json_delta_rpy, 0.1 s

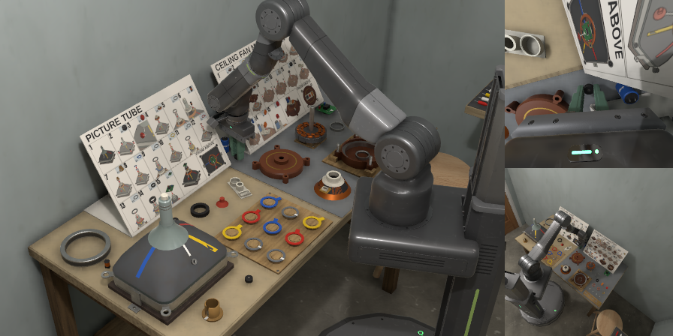R 541 -319 22, 0 0 -100, 81 -59 0, 18. Base. Camera 152 1361 1198, 16 -80 -58, -98 -20 0

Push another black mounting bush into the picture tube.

{"arm": {"position": {"x": -5.4, "y": 8.7, "z": 19.7}, "rotation": {"roll": 0.0, "pitch": 0.0, "yaw": 1.3}, "grip": 0.00}}
